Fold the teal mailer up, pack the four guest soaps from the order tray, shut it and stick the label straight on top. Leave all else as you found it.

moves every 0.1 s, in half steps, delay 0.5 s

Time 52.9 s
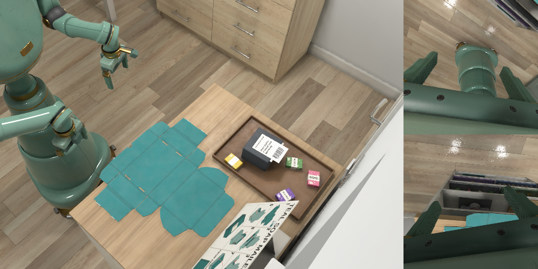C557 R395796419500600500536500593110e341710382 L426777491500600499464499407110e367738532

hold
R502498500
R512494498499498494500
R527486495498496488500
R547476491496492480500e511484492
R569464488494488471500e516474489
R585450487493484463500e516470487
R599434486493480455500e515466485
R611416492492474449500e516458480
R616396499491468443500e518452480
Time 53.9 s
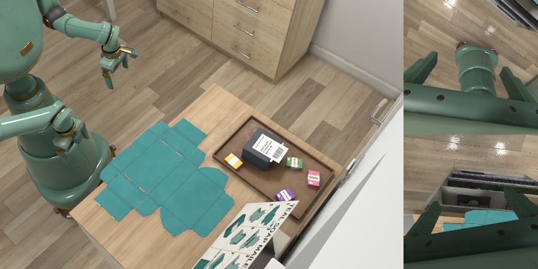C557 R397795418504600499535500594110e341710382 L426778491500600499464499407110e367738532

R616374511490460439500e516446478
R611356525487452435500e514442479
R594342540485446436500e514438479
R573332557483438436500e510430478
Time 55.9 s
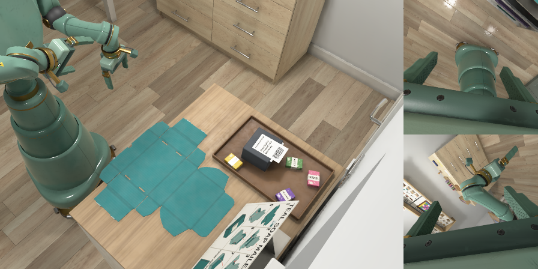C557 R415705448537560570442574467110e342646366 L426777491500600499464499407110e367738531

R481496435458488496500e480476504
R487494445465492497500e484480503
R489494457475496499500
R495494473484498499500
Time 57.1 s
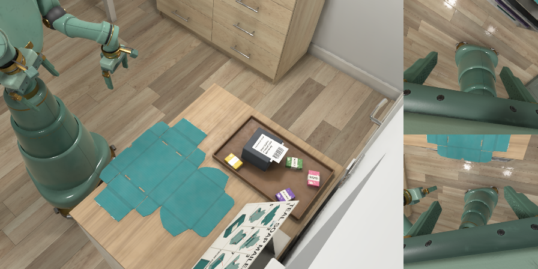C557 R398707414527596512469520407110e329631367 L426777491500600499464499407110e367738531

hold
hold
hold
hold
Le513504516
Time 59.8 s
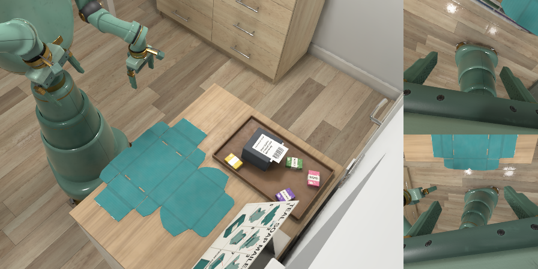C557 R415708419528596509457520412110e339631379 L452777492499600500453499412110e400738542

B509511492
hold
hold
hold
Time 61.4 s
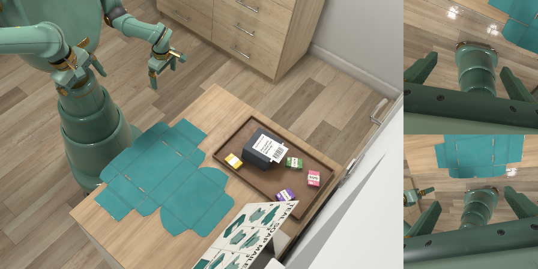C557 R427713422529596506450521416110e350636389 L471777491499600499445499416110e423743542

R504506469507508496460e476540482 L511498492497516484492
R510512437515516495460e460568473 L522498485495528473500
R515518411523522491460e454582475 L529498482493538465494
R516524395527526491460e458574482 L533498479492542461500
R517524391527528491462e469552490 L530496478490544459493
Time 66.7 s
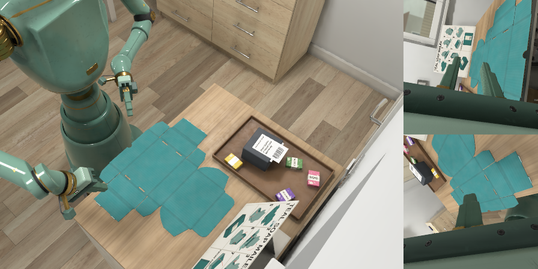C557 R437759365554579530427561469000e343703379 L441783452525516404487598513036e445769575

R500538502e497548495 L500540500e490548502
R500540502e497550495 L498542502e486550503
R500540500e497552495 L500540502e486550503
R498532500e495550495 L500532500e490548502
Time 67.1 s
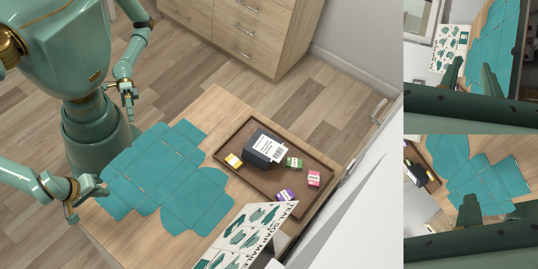C557 R437768364554579530427561470000e343713378 L441792452525515404487598513036e443780575

R498522502e495542497 L500524500e490540500
R498510500e498528498 L500512500e486524501
Le486510503
hold
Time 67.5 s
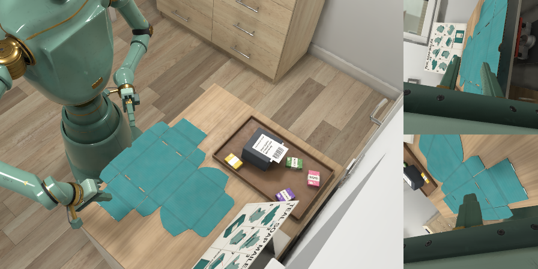C557 R437777365554579530427561470000e342724377 L441800452525515404487598512036e441790576

hold
hold
R502502500500500498500 L501512496497498496500
R502502498501500496514 L500522492495494493500
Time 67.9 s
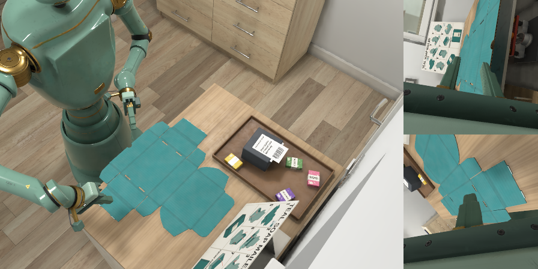C557 R437781365554579530427561470000e341732377 L441805452525515404487598512036e438798576

R501502496501502496507 L500532488492492489500
R499502496501502496500 L501534485491492487500
R502502498503500493495 L501540485491492487500e428510478
R503504495502500491500 L506540480492494489500
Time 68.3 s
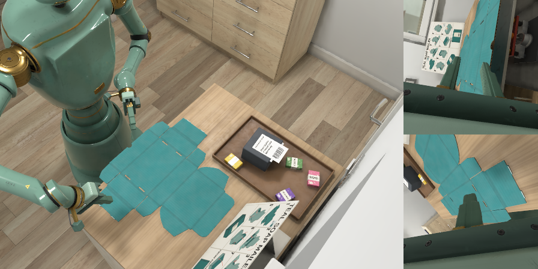C557 R437781365554579530427561469000e341733377 L441805452525515404488598512036e437798576

R503506493502500491500 L515536473492494491500
R502506491502500491503 L528520468493496493500
R504504491504500489507 L538508466
R503504493504500489500 L535500471
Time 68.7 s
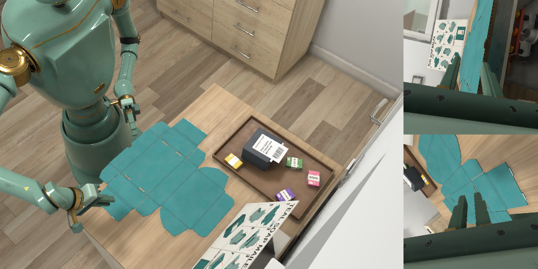C557 R437782364557576530429564471014e340733377 L441811449531507405495600506036e425801574

R503504493502500489504 L525498481500500500464
R503504493502502489500 L513500491
R503504493504502489503
R502506491504500489500
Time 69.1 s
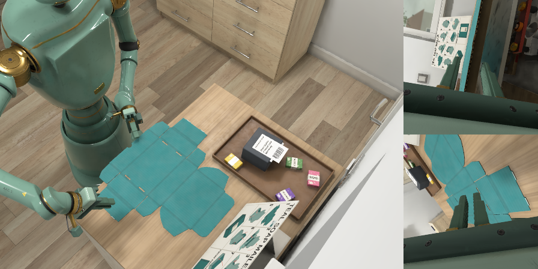C557 R438783362562572532434569472015e340734377 L445818443534500406500600500036e425802566

R504506491502500489504
R505506493502500489500 L504504507502506502500
R504504491504500491504 L505502515501516504500
R503506493504500491500 L508494521496526509500
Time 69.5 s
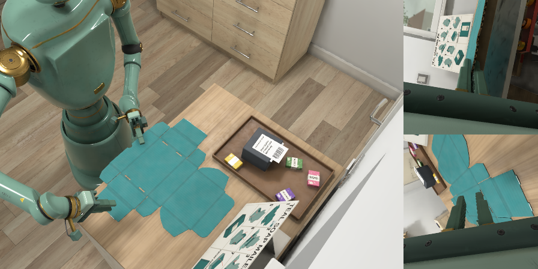C557 R439784361568566533439575474022e339736377 L450817439534499406500600499003e429803561

R503506493502502489504 L511488524491530516500
R505506493502502489500 L511482524488532521500
R505504493504500489500 L511480524486532523500
R507518496504500487500 L513480522486530523500
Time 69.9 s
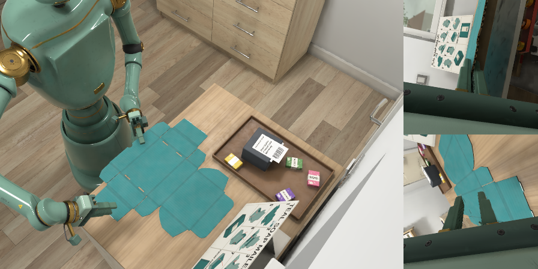C557 R440785359572560535445580476030e339738378 L450817440532500405500600500003e430802562

R511534502503500483500 L515482522489530525500
R511540506503498483500 L511488516494524520500
R512536508501498485503 L508492511496516513500
R507522507 L503496505498508509500
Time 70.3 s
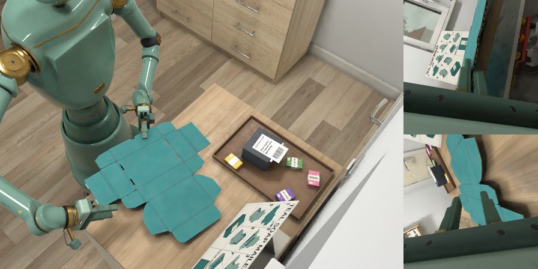C557 R440786357577554535451584478034e340740378 L452815444511496401488599495003e450796568

hold
hold
hold
R500500500
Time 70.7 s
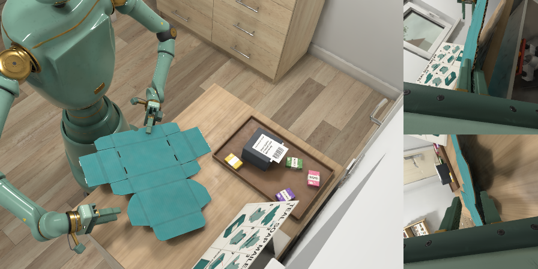C557 R443793358582544538461590479035e343746379 L455812448494490401473596492003e469785567

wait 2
R507500507
R519500515498502500500
R533508522496502503500
R542514524496502503500
R541518522
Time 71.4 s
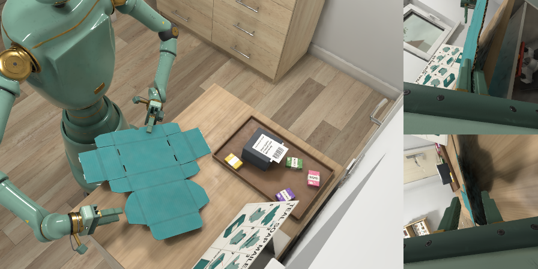C557 R443795358582542537463591479037e344748380 L456812449492489401472596492003e471784566

R534516518498500500463
R520510508
R509504504
R502502502
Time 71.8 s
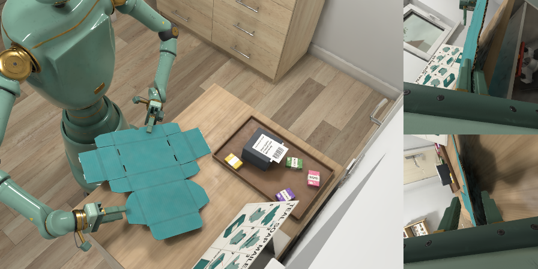C557 R447796361582543536462590478037e345749380 L456812449492489401472596492003e471784566

R502496502495498497500 L498498500501502504500
R505482505484494489500 L498496500505502507500
R506470509472490483500 L498496500512504508500
R505456517460486475500 L498496498516506507500
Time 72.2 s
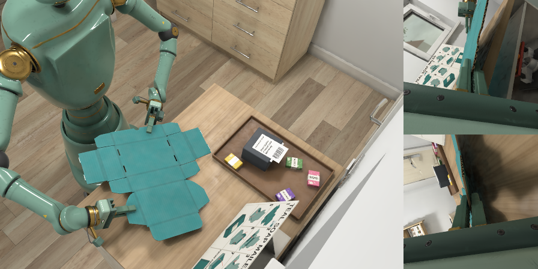C557 R454799364582544536462590477003e350752380 L456812449492490401472596492003e471784567

R505446525453482469500 L500496498520506506500
R501442535448478465500 L499496496522506506500
R497442545446476464500 L501496496522506506500
R491448555446476464500 L501498496522506506500
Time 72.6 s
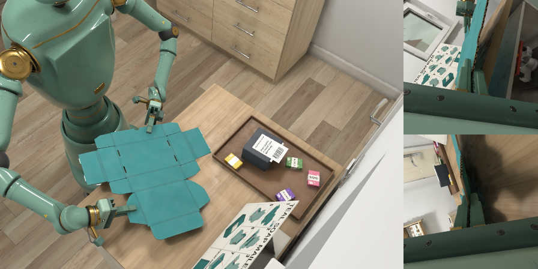C557 R455798365583543535465590473002e350752380 L456812449492492401471596495003e471783567

R484452564444474464500 L499500494524506507500
R479462569444472466500 L496500491520506506500
R474472575443472469500 L496500493518504507500
R469484578443472471500 L497500495513504505500
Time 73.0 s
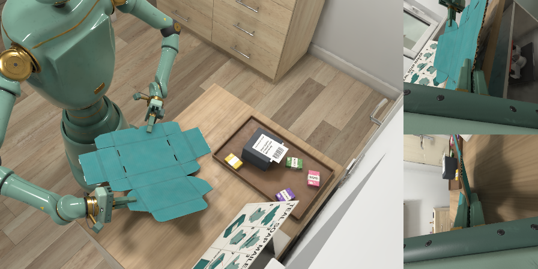C557 R456787369588537531488580441002e343750380 L456811449489505401468594508003e473781570

R465492580443472471500 L497502495509504504500
R461504581441474471500 L497502495506502501500
R459516580439478471500 L495504495504502499500
R458526576439482471500e462512524 L495504497504502499500
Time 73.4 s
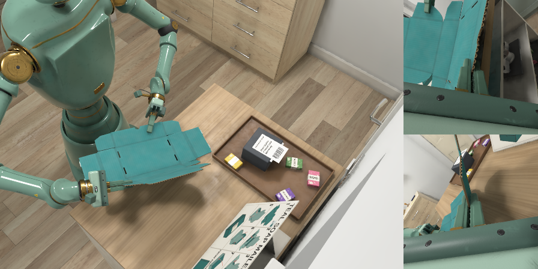C557 R453776380592525531516547413002e334750382 L456811449485520403467591524003e469784572

R458536574437482472500 L495502497504502499500
R458546567440484473500 L495502497504502497500
R461554561442488473500 L495504497
R467554551448490476500 L495504497502502498500
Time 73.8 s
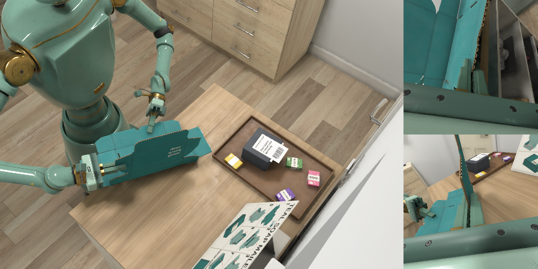C557 R446774395591518537537500407002e325751386 L456811448484527405468589531003e464787572

R475548540457492480500 L495502495502502498500
R485534525473494489500
R493518516489496496500 L495500495502500500500
hold
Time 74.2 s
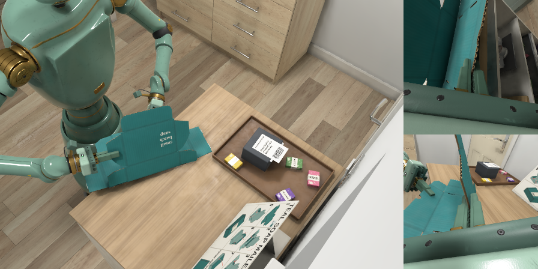C557 R437780409591514540541451423002e316757393 L456812448484529406470590533003e463788572

R500506508500498502500
hold
hold
hold
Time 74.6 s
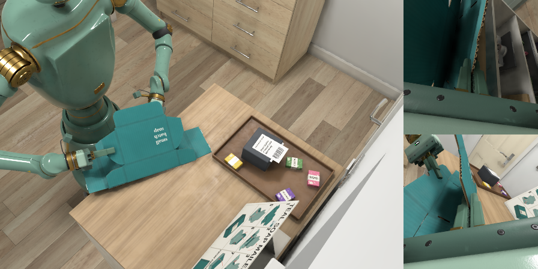C557 R431789417591512539533423445002e311766403 L456812448484530406472590534003e463788572

hold
hold
hold
hold
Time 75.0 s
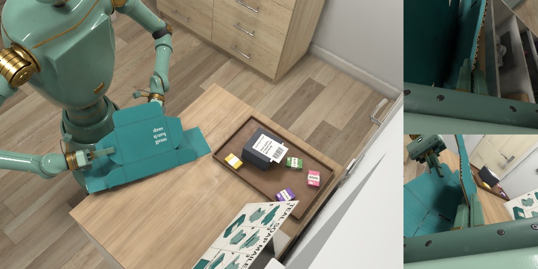C557 R431789417591511540533422447002e310767404 L456812448484531406473590534003e463788572

hold
hold
hold
hold
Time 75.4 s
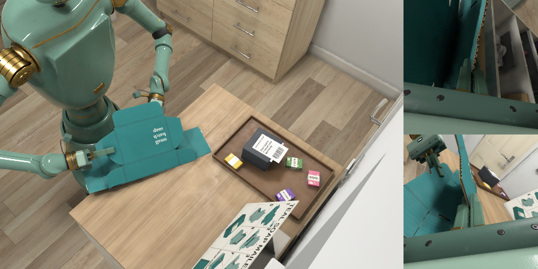C557 R431789417591512540533422447002e310767404 L456812448484531406473590534003e463788572

hold
hold
hold
hold
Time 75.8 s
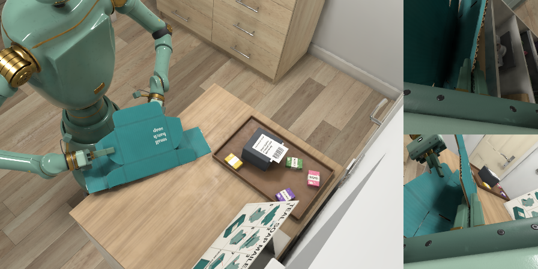C557 R431789417591512540533422447002e310767404 L456812448484531406473590534003e463788572

hold
hold
hold
hold
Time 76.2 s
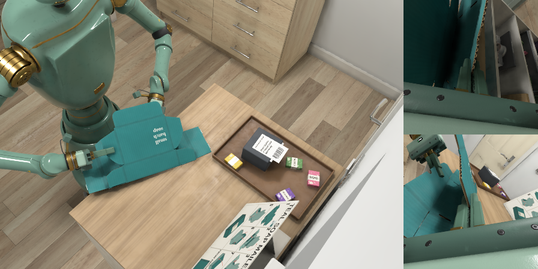C557 R431790417591512540533422447002e310767404 L456812448484531406473590534003e463788572

hold
hold
hold
hold
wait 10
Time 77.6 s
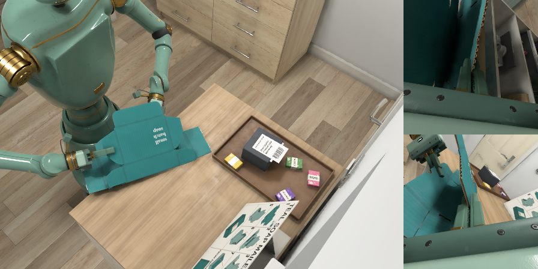C557 R431790417591512540533422447002e310767404 L456812448484531406472590534003e463788572

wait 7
R505494497513500505500 L497498495500500500500
R509486486529502511500 L497500495502500498500
R516476468546504517500 L497502495503500495500
R521470451561506520500 L495504495505502495500
R524472438570506523500 L495502495512502498500
R527480429572506522500 L497500495518502500500
R528490425572508522500 L499498494527504505500
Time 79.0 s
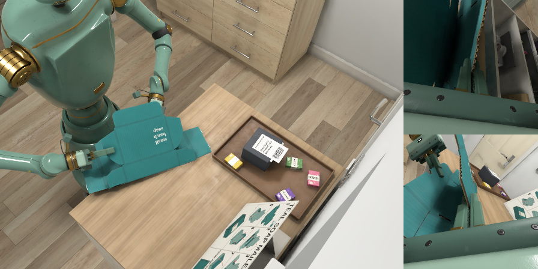C557 R431789417591511540534424445002e311767404 L456812448485531406473590534003e463788572

R529498421572508524500 L498498492537504511500
R529508421570508525500 L498496490544504514500
R525516424566508524520 L498496490546504517500
R521518441553508520500 L500496488549504519500
